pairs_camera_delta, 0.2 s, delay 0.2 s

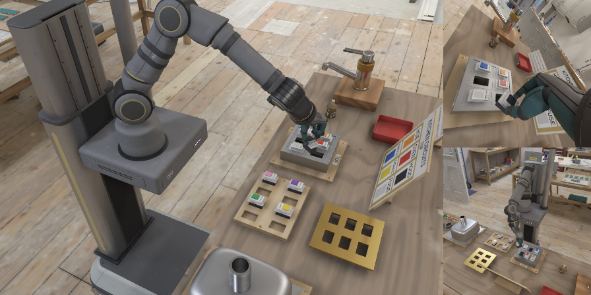R 249 -22 1026, 3 75 66, 90 -31 31, 10, tips 13 23 105, 13 51 106, 6 38 53. Base. Camera 787, -4 -75 -66

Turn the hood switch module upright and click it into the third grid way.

position x=+25 y=-4 z=+20 rotation rx=-0.8 ry=-22.1 rz=-19.8 grip=-10 thumb thumb_x=+1 thumb_y=+17 thumb_z=-5 index index_x=+3 index_y=-17 index_z=-7 middle middle_x=+0 middle_y=-1 middle_z=+1
